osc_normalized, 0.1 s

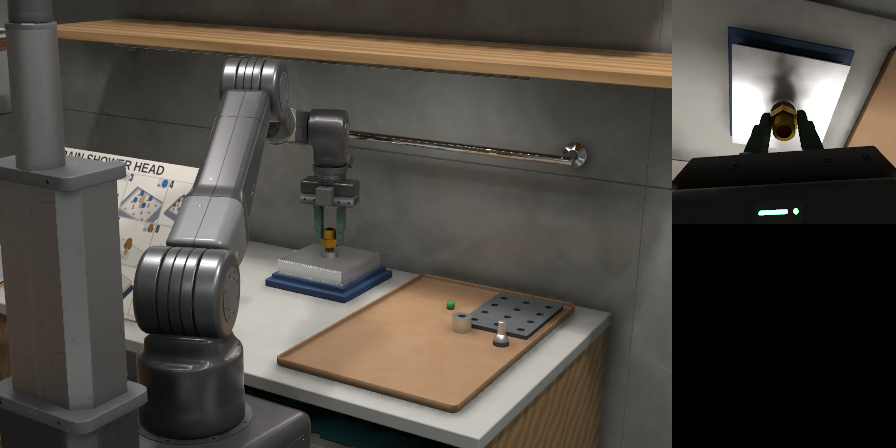R 746 227 94, 0 0 -100, 27 -96 0, 32. Base. Camera -892 -849 677, 81 52 -27, 55 -84 1

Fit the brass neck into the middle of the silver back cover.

[0.001, -0.004, -0.009, 0.000, 0.000, 0.000, 0.60, 0.000, 0.000, 0.000]
